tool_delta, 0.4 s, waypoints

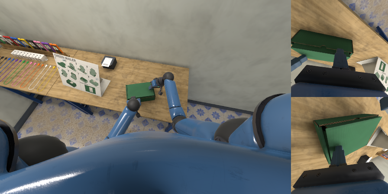R 39 774 465, -52 84 14, -84 -47 -27, 0. L -90 767 337, -9 87 49, -98 0 -18, 0. Base. Camera 879, 0 90 44, 100 0 0

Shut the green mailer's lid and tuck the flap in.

R504494512500500500500 L504536473500500500500
